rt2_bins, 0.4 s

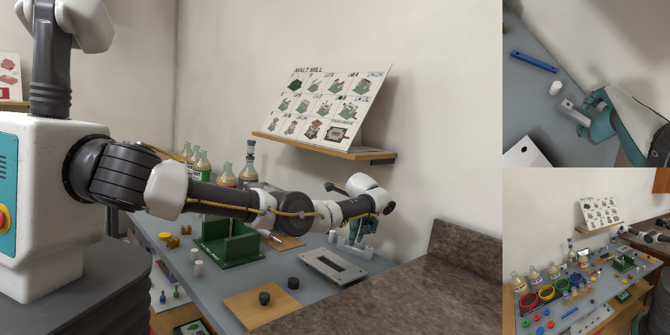R 666 -511 54, -2 5 -100, 98 -19 -3, 31, tips 15 24 124, 24 70 126, 7 70 125, -10 41 66, -21 39 59. Base. Camera -341 -582 471, 89 40 -22, 43 -90 8

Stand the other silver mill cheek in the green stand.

0 134 129 127 124 125 127 171 128 128 128 128 128 128 128 128 128 128 128 128 128 128 128 128 128 128
